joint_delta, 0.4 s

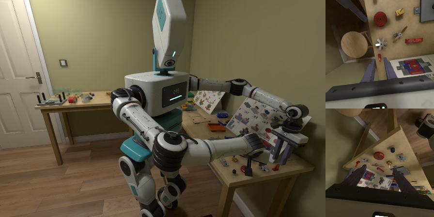R joints 80 17 -92 78 -67 48 -47, 492 120 89, -6 70 -71, -100 -8 0, 100. L joints 92 26 -104 52 -81 81 77, 614 251 65, 0 0 -100, -78 62 0, 30. Torso joints 340. Base. Camera 542 -581 563, -59 72 -36, 77 64 2

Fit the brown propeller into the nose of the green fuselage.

L470492496485493472513500 B500500500
